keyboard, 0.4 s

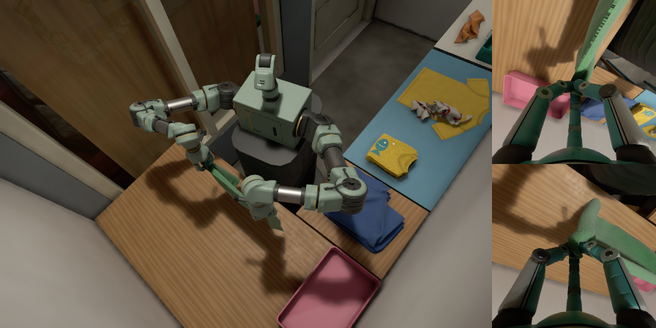R -355 1092 577, 0 100 0, 71 0 -71, 6, tips 0 -9 148, 11 8 147, -9 6 148. L -110 1095 350, 0 100 0, -24 0 97, 2, tips 0 8 146, 3 -5 146, -13 -5 146. Base. Camera 2204, -14 88 45, 99 16 0

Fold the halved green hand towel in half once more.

R> d4 f1 w5 q9 z28 L> d4 f2 w3 z29
